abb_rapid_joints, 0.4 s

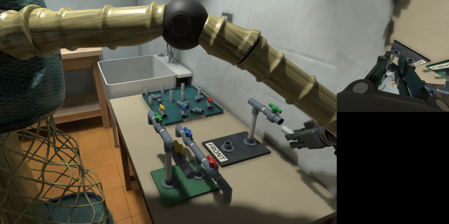R joints 100 30 -12 43 -127 83 30, 903 -557 178, 17 74 -65, -96 -1 -27, 21. Torso joints 753. Base. Camera 278 -1031 653, 30 82 -48, 94 -35 -2
MoveAbsJ [100.1,29.9,-11.5,42.5,-127.0,83.4,30.4], vmax, fine, tool0;
g_MoveTo 20.7;
Set_torso [752.8];
Set_base [0.0,0.0,0.0];

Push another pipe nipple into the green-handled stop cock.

MoveAbsJ [96.8,29.4,-10.5,36.8,-125.7,85.3,34.4], vmax, fine, tool0;
g_MoveTo 0.0;
Set_base [0.1,0.0,0.0];
